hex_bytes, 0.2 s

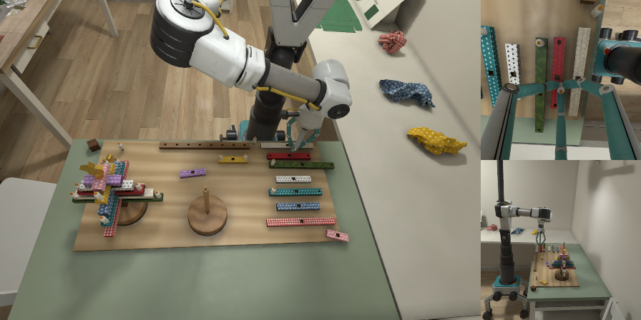R 249 669 465, -1 100 0, 39 0 92, 7, tips 0 -10 199, 8 5 199, -9 6 199. Base. Camera 740, 8 85 51, 100 -9 0

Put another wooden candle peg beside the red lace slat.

685878857800800800FFF800800800800800800800800800800800800
